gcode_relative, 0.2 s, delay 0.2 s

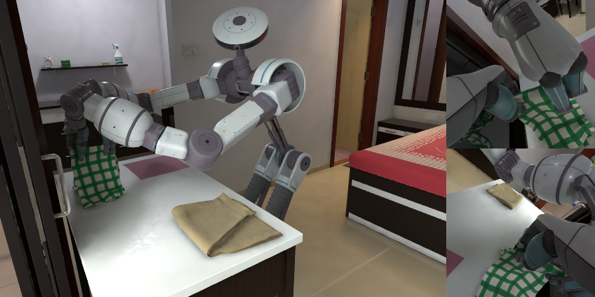R 749 -59 1032, 3 1 -100, -4 100 1, 1, tips 22 51 151, 30 72 153, 7 72 153. L 855 -54 1032, 5 0 -100, -17 99 -1, 0, tips 21 -49 152, 28 -69 154, 7 -70 154. Base. Camera 998 1179 1394, -51 -80 -30, -84 55 -3

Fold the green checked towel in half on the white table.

T1 G91 G1 X-10.5 Y3.0 Z23.4 A0.0 B0.1 C-1.3 S0.0
T2 G91 G1 X-10.8 Y1.1 Z23.2 A0.1 B0.0 C-1.2 S0.0
